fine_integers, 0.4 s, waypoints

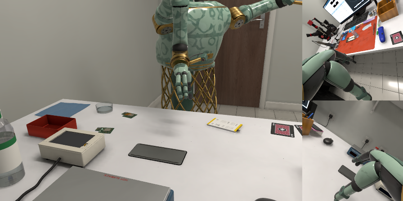R 405 -273 117, 42 -3 -90, 67 -66 34, 80, tips 13 -7 104, 18 86 105, 3 86 105. L 425 278 258, 0 0 -100, -100 0 0, 81, tips 13 10 103, 18 -89 104, 3 -89 105. Camera 997 -639 350, -87 36 -33, 40 92 -5
40529,-27311,11688,26237,11778,5642,7991,1251,-673,10440,1786,8555,10545,341,8600,10530,42526,27761,25784,22220,-22189,-11,8060,1268,1025,10333,1784,-8896,10429,343,-8945,10527

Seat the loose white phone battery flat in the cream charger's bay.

42859,-17724,6506,30032,8107,976,7972,1268,-686,10464,1781,8579,10558,337,8603,10525,42534,27812,25769,22220,-22197,-1,8060,1268,1025,10334,1784,-8896,10429,343,-8945,10527
